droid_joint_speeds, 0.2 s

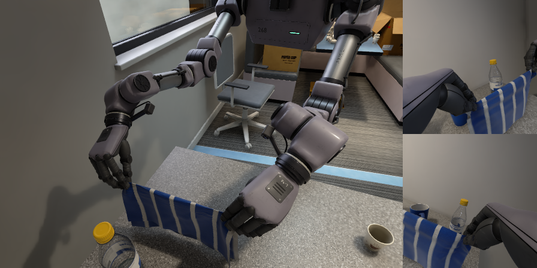R joints 57 -11 45 28 -52 -15, 780 -37 176, 17 44 -88, 90 30 32, 0, tips 15 40 125, 21 53 126, 5 51 126, -11 47 122, -28 48 109. L joints 32 2 87 20 -61 10, 705 207 176, 33 -42 -85, -94 -8 -33, 0, tips 15 -40 126, 21 -52 126, 5 -51 126, -11 -47 122, -28 -49 110. Torso joints 553. Base. Camera 909 332 561, -59 -54 -60, -64 77 -6

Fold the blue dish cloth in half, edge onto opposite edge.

[0.04, 0.01, 0.04, 0.04, -0.06, 0.03, 1.00, 0.000, 0.000, 0.000, 0.000, 0.000, 0.000, 0.000, 0.000, 0.000, 0.000, 0.000, 0.000, 0.000, 0.000, 0.000, 0.01, 0.04, 0.08, 0.10, 0.02, 0.06, 1.00, 0.000, 0.000, 0.000, 0.000, 0.000, 0.000, 0.000, 0.000, 0.000, 0.000, 0.000, 0.000, 0.000, 0.000, 0.000, 0.000, 0.000, 0.000, 0.00]
